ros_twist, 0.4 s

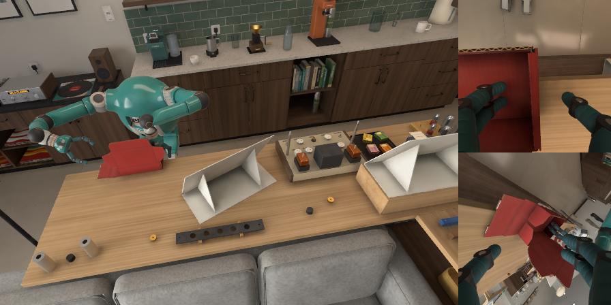R 533 -147 991, -2 84 -54, -67 39 64, 85, tips 0 -56 146, 12 47 147, -12 45 147. L 507 204 909, -1 3 -100, -7 100 3, 76, tips 0 47 145, 12 -47 147, -12 -46 146. Base. Camera 1511 638 1854, -73 -5 -68, 0 100 -7

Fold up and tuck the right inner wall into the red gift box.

right_twist: {linear: {x: -0.022, y: -0.085, z: -0.043}, angular: {x: 0.06, y: 0.80, z: -0.72}}
right_gripper: {position: 0.054}
right_thumb: {thumb_x: 0.000, thumb_y: 0.029, thumb_z: 0.000}
right_index: {index_x: 0.000, index_y: -0.036, index_z: 0.000}
right_middle: {middle_x: 0.000, middle_y: -0.036, middle_z: 0.000}
left_twist: {linear: {x: 0.034, y: -0.049, z: -0.026}, angular: {x: 0.09, y: 0.00, z: 0.00}}
left_gripper: {position: 0.076}
left_thumb: {thumb_x: 0.000, thumb_y: 0.000, thumb_z: 0.000}
left_index: {index_x: 0.000, index_y: 0.000, index_z: 0.000}
left_middle: {middle_x: 0.000, middle_y: 0.000, middle_z: 0.000}
cmd_vel: {linear: {x: 0.000, y: 0.000}, angular: {z: 0.000}}
